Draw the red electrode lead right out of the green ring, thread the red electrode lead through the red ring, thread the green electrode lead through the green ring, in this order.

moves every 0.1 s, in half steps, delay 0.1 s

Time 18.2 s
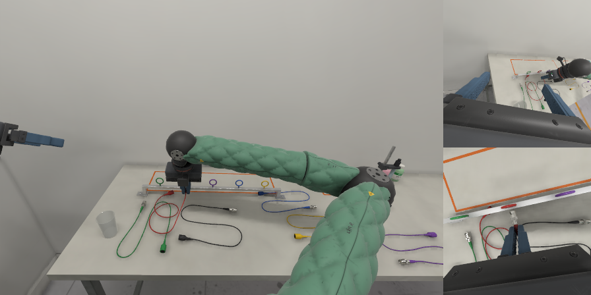C529 R475621380499598521600500504005e598578342 L391565360548556568588475459110e288632322

hold
R500496500503502500500
R497496503507504501500
R495496506510504501500
R496496507510504501500
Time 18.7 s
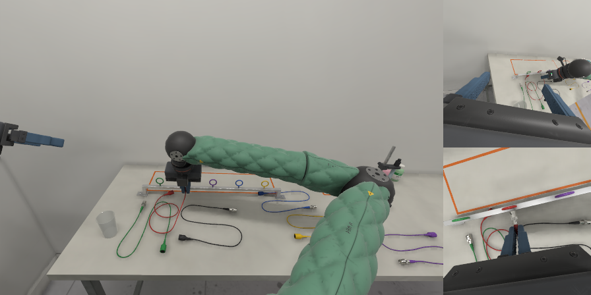C529 R475621381499597524600500502005e598578342 L391565360548556568588475459110e288632322

R497496513
R498498522503500500500
R499498526
R499500526
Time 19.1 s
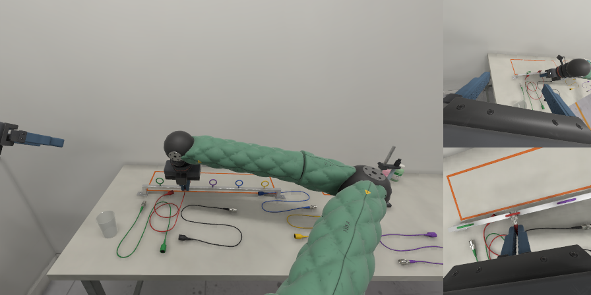C529 R474621385500596528600500501005e597578343 L391565360548556568588475459110e288632322

R502502520
R501504514e493502505
R500502506502502501500
R500498500502502501534
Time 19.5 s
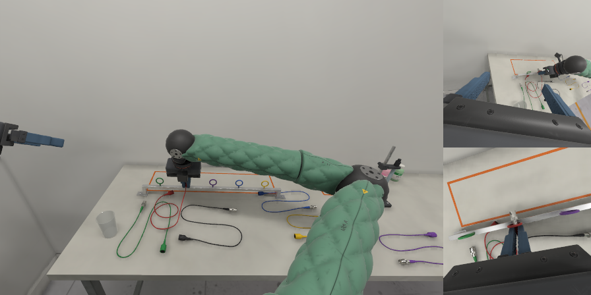C529 R474622389500596528600500501005e596578344 L391565360548556568588475459110e288632322

R501496498500500500500
hold
hold
hold
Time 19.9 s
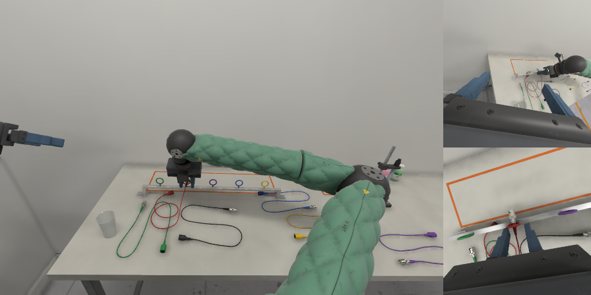C529 R475622389500596528600500500039e596578343 L392565360548556568588475459110e288632322

hold
R500494497
R501484496
R501474498
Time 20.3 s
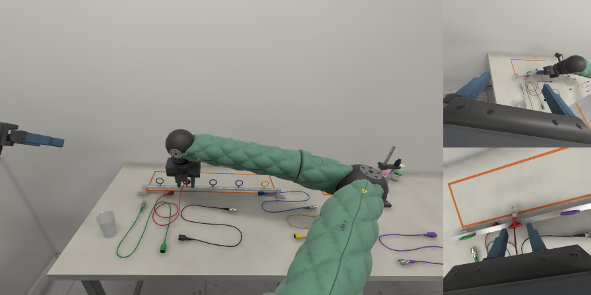C529 R474621389500596528600500500039e596578344 L391565360548556568588475459110e288632322

R500470521500498500500
R499474541500496500500
R501482543500496500500
R500490531
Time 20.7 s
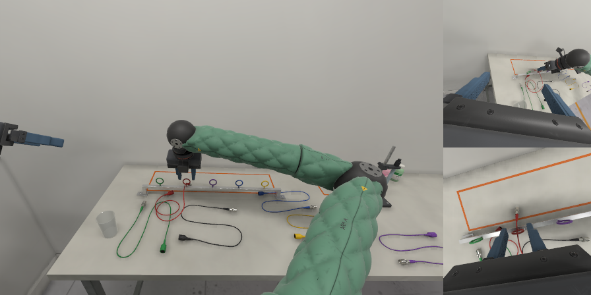C529 R474616395499596528600500502039e595576345 L391565360548556568588475459110e288632322

R500494516500498500500
hold
hold
hold
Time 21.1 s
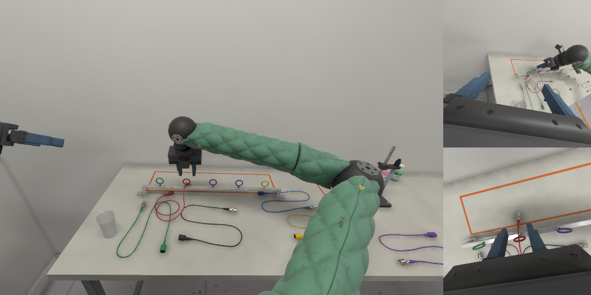C529 R474615398499596527600500504039e594576346 L391565360548556568588475459110e288632322

R502510504502504501500
R504526511503508500500
R506544521506512500500e495516506
R504554527508514499500e492524509
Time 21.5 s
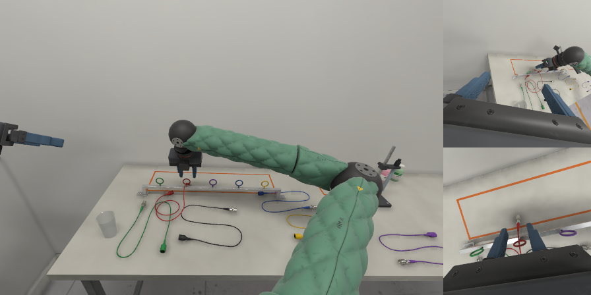C529 R474619400500596529600500499039e593577346 L391565360548556568588475459110e288632322

R503552524508512499500e492528509
R504548514507510501500
R503536503
R502526494
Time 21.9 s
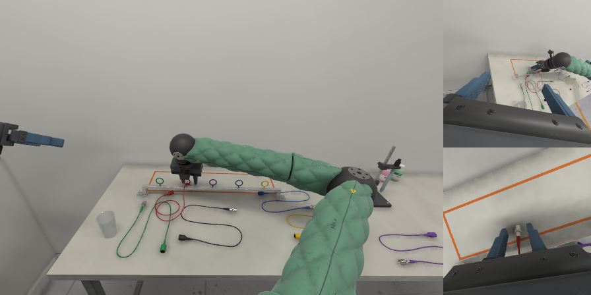C529 R475631405503594534600500491039e593582347 L391565360548556568588475459110e288632322

R501512493
R501502496
R501502498500500500460
hold
hold
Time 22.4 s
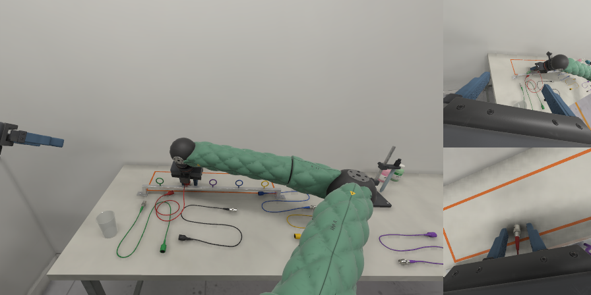C529 R475634404503594533600500491039e593584347 L391565360548555568588475459110e288632322

hold
hold
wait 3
R499492507503498500500
R496484517506496500500
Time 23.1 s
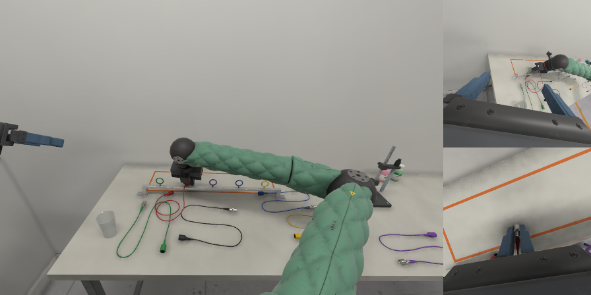C529 R475634404503594533600500491013e593584347 L391565360548556568588475459110e288632322

R493472530508492499500
R492466543511488499500
R493474555513486500500
R496490557510488501500e491500508
